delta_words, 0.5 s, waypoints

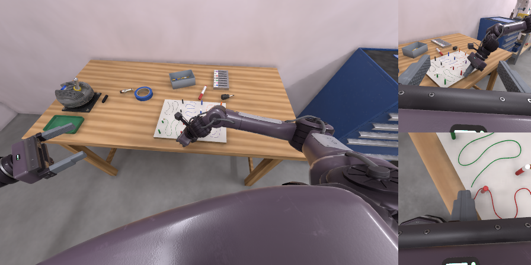R -94 616 376, -49 83 27, 47 -1 88, 0. L -352 356 208, 78 7 62, 62 -1 -78, 110. Camera 660, 0 83 55, 100 0 0

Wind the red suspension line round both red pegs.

R right 37 away 40 cw 2 L right 0 tipaway 0
